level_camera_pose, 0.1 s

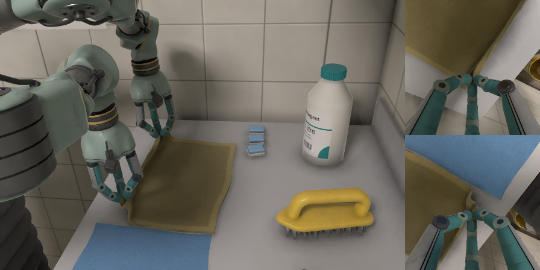R -177 461 571, 7 100 -1, -97 7 22, 3, tips 0 -10 147, 8 5 148, -8 3 148. L -127 461 794, 7 100 -2, -68 3 -74, 5, tips 0 11 147, 11 -4 147, -7 -5 148. Camera 507, -3 52 86, 100 5 0
R456615393507600499403507522003t500500500i500500500m500500500 L468615449507600498432503426005t500500500i500500500m500500500

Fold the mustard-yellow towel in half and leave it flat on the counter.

R459612392507600499403507522008t500515492i479488486m522488485 L471612448506600499432503426002t500487493i481509488m520512486
